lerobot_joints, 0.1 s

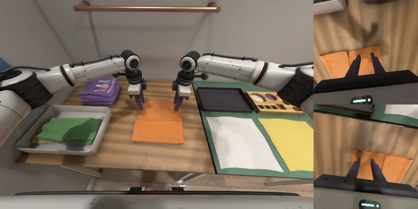R joints 86 26 -94 81 89 -80 -32, 522 -108 825, 0 6 -100, -100 5 0, 40. L joints 82 21 -88 76 85 -84 -38, 530 85 824, -1 -6 -100, 100 -5 0, 40. Torso joints 316. Base. Head 0 50. Camera 147 0 1280, 64 0 -77, 0 -100 0
{"right_j1.pos": 86.0, "right_j2.pos": 26.0, "right_j3.pos": -94.5, "right_j4.pos": 81.4, "right_j5.pos": 89.3, "right_j6.pos": -80.2, "right_j7.pos": -31.7, "right_grip.pos": 31, "left_j1.pos": 82.0, "left_j2.pos": 21.3, "left_j3.pos": -88.2, "left_j4.pos": 76.2, "left_j5.pos": 85.4, "left_j6.pos": -84.5, "left_j7.pos": -37.8, "left_grip.pos": 31, "t1.pos": 315.6, "forward.pos": 0.0, "left.pos": 0.0, "turn_left.pos": 0.0, "pan.pos": 0.1, "tilt.pos": 50.0}

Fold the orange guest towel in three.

{"right_j1.pos": 85.7, "right_j2.pos": 24.7, "right_j3.pos": -94.3, "right_j4.pos": 78.1, "right_j5.pos": 89.1, "right_j6.pos": -80.1, "right_j7.pos": -33.7, "right_grip.pos": 31, "left_j1.pos": 81.8, "left_j2.pos": 19.8, "left_j3.pos": -88.0, "left_j4.pos": 72.6, "left_j5.pos": 85.3, "left_j6.pos": -84.3, "left_j7.pos": -39.9, "left_grip.pos": 31, "t1.pos": 315.6, "forward.pos": 0.0, "left.pos": 0.0, "turn_left.pos": 0.0, "pan.pos": 0.1, "tilt.pos": 49.9}
